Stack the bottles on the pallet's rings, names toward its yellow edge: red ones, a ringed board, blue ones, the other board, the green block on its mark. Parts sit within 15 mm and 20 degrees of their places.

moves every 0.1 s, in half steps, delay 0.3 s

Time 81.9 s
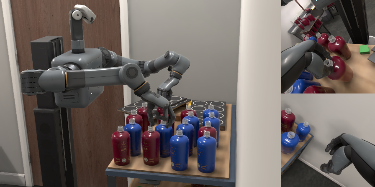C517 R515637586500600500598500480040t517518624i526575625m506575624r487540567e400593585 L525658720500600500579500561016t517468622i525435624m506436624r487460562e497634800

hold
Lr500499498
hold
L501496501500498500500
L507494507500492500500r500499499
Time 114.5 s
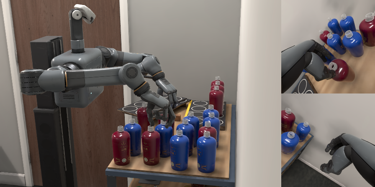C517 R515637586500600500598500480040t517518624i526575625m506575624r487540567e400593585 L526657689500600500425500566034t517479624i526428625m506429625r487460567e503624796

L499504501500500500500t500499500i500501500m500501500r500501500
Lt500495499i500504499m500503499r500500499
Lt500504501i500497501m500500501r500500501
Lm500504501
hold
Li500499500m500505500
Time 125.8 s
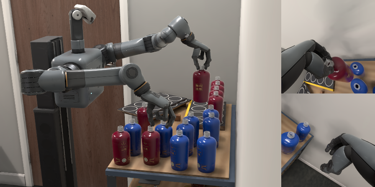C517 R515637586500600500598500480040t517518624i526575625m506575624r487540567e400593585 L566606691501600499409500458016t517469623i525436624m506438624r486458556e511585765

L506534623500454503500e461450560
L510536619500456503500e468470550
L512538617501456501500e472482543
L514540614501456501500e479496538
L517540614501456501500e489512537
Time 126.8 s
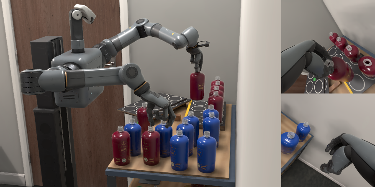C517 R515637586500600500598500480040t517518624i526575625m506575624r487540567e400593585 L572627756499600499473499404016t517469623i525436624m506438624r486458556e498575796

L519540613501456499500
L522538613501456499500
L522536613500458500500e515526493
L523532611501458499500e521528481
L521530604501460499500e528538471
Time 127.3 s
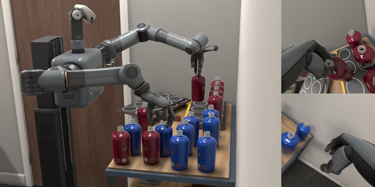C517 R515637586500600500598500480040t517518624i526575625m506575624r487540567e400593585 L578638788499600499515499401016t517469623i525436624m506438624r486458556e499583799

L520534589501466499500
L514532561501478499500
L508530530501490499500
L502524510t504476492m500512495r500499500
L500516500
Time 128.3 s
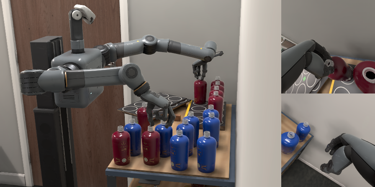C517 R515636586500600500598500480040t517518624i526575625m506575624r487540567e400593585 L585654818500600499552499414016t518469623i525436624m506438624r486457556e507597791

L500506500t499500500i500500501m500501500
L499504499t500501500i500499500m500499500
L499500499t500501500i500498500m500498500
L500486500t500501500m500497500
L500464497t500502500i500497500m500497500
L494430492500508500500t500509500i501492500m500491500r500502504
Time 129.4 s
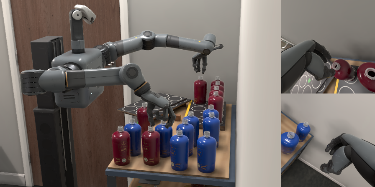C517 R515637586500600500598500480040t517518624i526575625m506575624r487540567e400593585 L584637815500600499542499409037t517480624i526426625m506427624r487459561e501585798

L454478441499576501500r500500501
L452488440499578501500r500500501
L452496440499580501500
L452500440499580501500
L452502440499578501500
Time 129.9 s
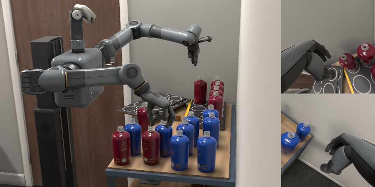C517 R515637586500600500598500480040t517518624i526575625m506575624r487540567e401593585 L572626802500600500480499402040t517482624i526425625m506425624r487460566e481578816

L454502441499578501500
L454502441497578500500
L452502440497580500500
L452504443499580501500
L454504441499578501500
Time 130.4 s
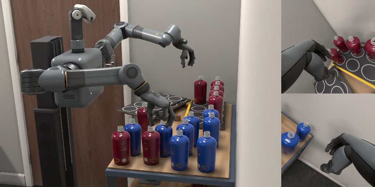C517 R515637586500600500598500480040t517518624i526575625m506575624r487540567e400593585 L559626787500600501418500443040t517482624i526425625m506425624r487460567e462581827

L454506441499580501500e459518511
L455506443497580500500
L454506441496578501500
L455506443499578501500
L455506443499580501500
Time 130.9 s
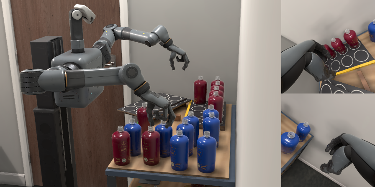C517 R515637586500600500598500480040t517518624i526575625m506575624r487540567e400593585 L546627771500600502401500516040t517482624i526425625m506425624r487460567e448586831

L455508443497578503500
L454510441497580503500
L454512441499580501500
L454514441499580501500
L454518441500578503500
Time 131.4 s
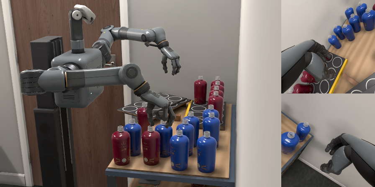C517 R515636586500600500598500480040t517518624i526575625m506575624r487540567e400593585 L532629755501600501439500579040t517482624i526425625m506425624r487460567e450585830

L454522441500578503500
L454526441500578503500e570464465
L454528441499580501500
L454532444499580501500
L454538444500578503500
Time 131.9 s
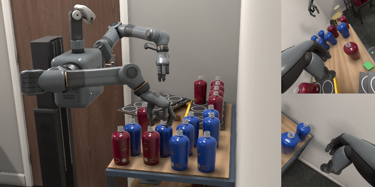C517 R515636586500600500598500480040t517518624i526575625m506575624r487540567e400593585 L519634739501600501511499599040t517482624i526425625m506425624r487460567e465578824

L455540443500578500500
L457540444499574499500e578488428
L460540450500568500500e570492428
L465534461500556500500e558500434
L476524473499538501500e538504456
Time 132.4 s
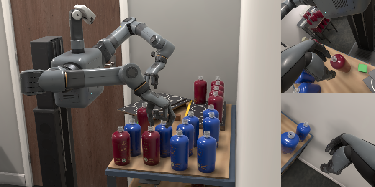C517 R515637586500600500598500480040t517518624i526575625m506575624r487540567e400593585 L506644723500600500577500564040t517482624i526425625m506425624r487460567e487572807

L488514486499522501500
L496506496
hold
hold
hold
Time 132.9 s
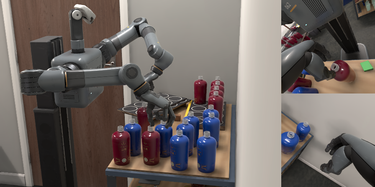C517 R515637586500600500598500480040t517518624i526575625m506575624r487540567e400593585 L499651715499600500596501529040t517482624i526425625m506425624r487460567e496573796

L500510500
L499520501t500497500i500503500m500502500
L499532501t500495500i500505500m500504500
L499538501t500495500m500504500
L500534500t500496500i500504500m500504500
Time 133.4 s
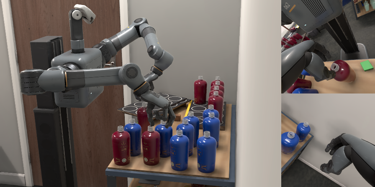C517 R515637586500600500598500480040t517518624i526575625m506575624r487540567e400593585 L499652715500600500595501530040t517482624i526425625m506425624r487460567e497573796

L500524500t500497500m500501500e506502491
L500512500500500497500t501488498i500506499m500505499r500500498e500496497
L500502500t500498500i500501500m500501500r500501500
L499500501500500500500t500502500i500499500r500500501
Lm500501501r500500501
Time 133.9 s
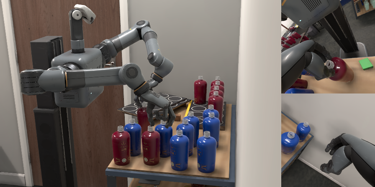C517 R515637586500600500598500480040t517518624i526575625m506575624r487540567e400593585 L499660715500600500595501530028t517475624i526431625m506430624r487460567e499576795

Lt500502500m500504500
Lm500504500
Lm500505500
Lm500504500
Lt500495499i500502499m500502499
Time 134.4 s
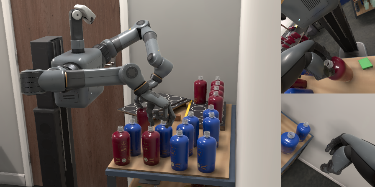C517 R515637586500600500598500480040t517518624i526575625m506575624r487540567e400593585 L499661715500600500595500530026t517475623i526431624m506434624r487460567e499576795

Lt501485496i499507498m500505497r500500497
Lt502477493i499511497m500508496
L500496500t501488497i500505499m500506497r500500497
L500484500t501488497i500505499m500507497r500500497
L500470500t501487496m500508497r500500497
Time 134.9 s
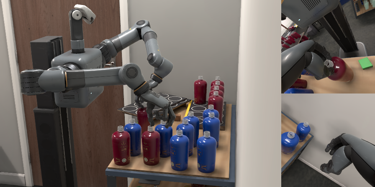C517 R515637586500600500598500480040t517518624i526575625m506575624r487540567e400593585 L499661715500600500595500530017t517470622i525435623m506437624r487460565e499576795

L500464500t501484495i499507498m500509496r500500497
L500464500t502481494i499508498m500511496r500500497
L500476500t502479493i499510498m500512495
Lr500499497
Lt502477492i499512496m500514494
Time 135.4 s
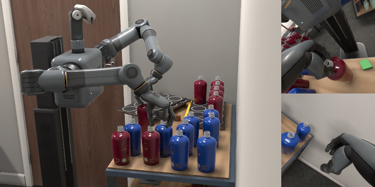C517 R515637586500600500598500480040t517518624i526575625m506575624r487540567e400593585 L499654715500600500595500530017t517469622i525435624m506437624r487460560e497574796

Li499512496m500515494
Lr500499499
hold
L503494503500496500500
L511490511500488500500
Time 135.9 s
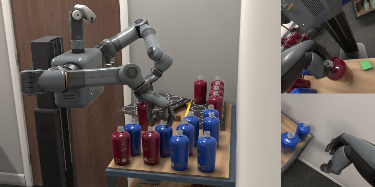C517 R515637586500600500598500480040t517518624i526575625m506575624r487540567e400593585 L499653716500600500595500530016t516470623i525436624m506437624r487459557e497574797

L527482524500472500500e474492530
L546472539500456500500e458492549
L560468553500442500500e447500560
L567472565500434500500e439506563
L572476570500430500500t504476492m500514494r500499500e437510559
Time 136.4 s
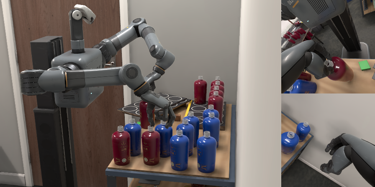C517 R515637586500600500598500480040t517518624i526575625m506575624r487540567e400593585 L506649720500600500587500549016t516470623i525436624m506437624r487458557e491573803

L573478571500430500500e441514552
L572482572500430500500e444514543
L572484572501430499500
L572482572501430499500
L572482572500430500500
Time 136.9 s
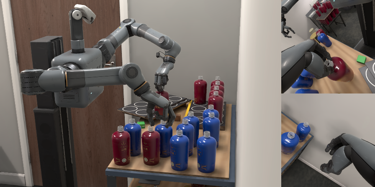C517 R515637586500600500598500480040t517518624i526575625m506575624r487540567e400593585 L526643739500600499538501592016t517470623i525436624m506438624r486457557e475576819

L570488574500430500500
L572492572501430499500
L572494572501430499500
L572498572501430499500
L572504572501430499500
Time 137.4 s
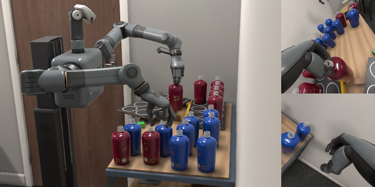C517 R515636586500600500598500480040t517518624i526575625m506575624r487540567e400593585 L546640759500600499471501596016t517470623i525436624m506438624r486457557e465580825

L570510571501430499500
L572516570501428499500
L572522570501430499500
L566526564501434499500e530494487
L556528554501444499500
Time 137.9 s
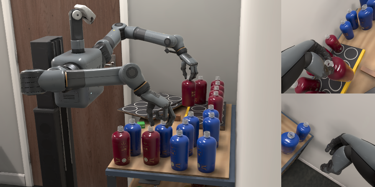C517 R515636586500600500598500480040t517518624i526575625m506575624r487540567e400593585 L566643780500600499417500556016t517470623i525436624m506438624r486457557e464582826

L542526538503460497500
L521530518503478500500
L507526504
L501520499
L499510499
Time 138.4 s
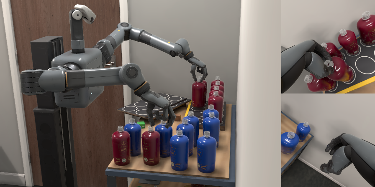C517 R515637586500600500598500480040t517518624i526575625m506575624r487540567e400593585 L580651793500600499401500514016t517470623i525436624m506438624r486457557e471581823

hold
L499502501500500500500
L500502500
hold
L500504500t501487496i500506498m500507497
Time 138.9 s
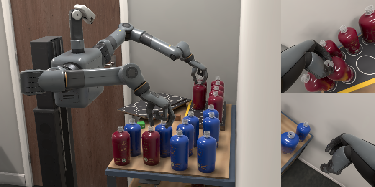C517 R515637586500600500598500480040t517518624i526575625m506575624r487540567e400593585 L580653793500600500401500513016t517470623i525436624m506438624r486457557e472582823

Lt500499500i500500501m500501500
L500500500t500501500i500499500m500499500
Lt500501500i500498500m500498500
L500490503t500501500i500498500m500498500
L500474503t500502500i500497500m500497500
L496458490t500509500i501491500m500491500r500501504
L488452472500504500500t500511499i501491500m500490499r500501505
L477456444500512500500t500507500i501494500m500493500r500501505
L463466414500518500500r500501505
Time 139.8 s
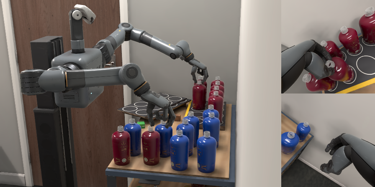C517 R515637586500600500598500480040t517518624i526575625m506575624r487540567e400593585 L580650793500600500401500513024t517474624i525432624m506434625r486457557e471581823

L453476393500522500500r500501504
L447488388500524500500t500499500r500501504
L447494385499524501500e508486491
L449498386499522501500
L449500383500524500500
